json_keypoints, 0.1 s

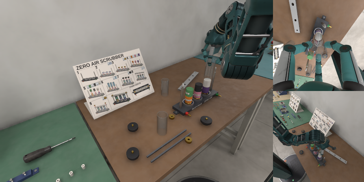R 345 -286 1027, 0 0 -100, -99 15 0, 42, tips 0 -30 152, 25 14 152, -25 15 152. Base. Camera -55 435 1336, 72 -44 -53, -56 -83 -8
{"arm": {"points": [344.7, -285.7, 1146.7, 375.3, -290.6, 1026.7, 313.9, -281.5, 1026.7], "thumb": [0.0, -30.1, 152.2], "index": [25.0, 14.4, 152.3], "middle": [-25.2, 14.5, 152.4]}, "base": [0.0, 0.0, 0.000]}

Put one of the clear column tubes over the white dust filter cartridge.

{"arm": {"points": [343.8, -286.3, 1141.6, 367.0, -290.1, 1021.6, 320.4, -283.1, 1021.6], "thumb": [0.0, -19.4, 148.5], "index": [12.0, 5.4, 146.3], "middle": [-12.2, 5.5, 147.3]}, "base": [0.1, 0.0, 0.000]}
